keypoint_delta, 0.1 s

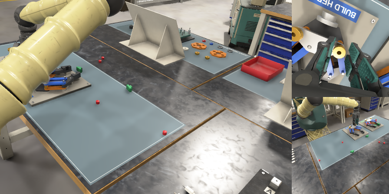R -456 563 1052, 0 100 0, -77 1 64, 33. Base. Camera 648, 5 54 84, 100 -9 0

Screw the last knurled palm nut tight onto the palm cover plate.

R499500500511500522490500479 B500500500
